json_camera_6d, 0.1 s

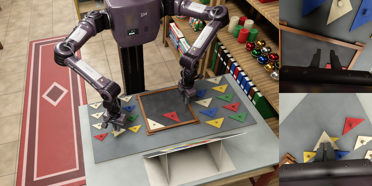R -117 188 1299, 5 67 74, -93 -23 27, 7. L 261 40 1404, 5 67 74, 41 66 -63, 24. Base. Camera 1153, -5 -67 -74
{"right": {"position": [-0.117, 0.188, 1.299], "rotation": [-0.352, 0.705, -0.615, -0.935, -0.228, 0.273], "gripper": 0.007}, "left": {"position": [0.261, 0.040, 1.404], "rotation": [0.910, -0.337, 0.241, 0.411, 0.662, -0.627], "gripper": 0.024}, "base": [0.000, 0.000, 0.000]}

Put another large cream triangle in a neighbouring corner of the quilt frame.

{"right": {"position": [-0.087, 0.150, 1.329], "rotation": [-0.655, 0.582, -0.482, -0.754, -0.460, 0.469], "gripper": 0.006}, "left": {"position": [0.306, 0.007, 1.429], "rotation": [0.996, -0.091, 0.013, 0.076, 0.738, -0.671], "gripper": 0.024}, "base": [0.000, 0.000, 0.000]}
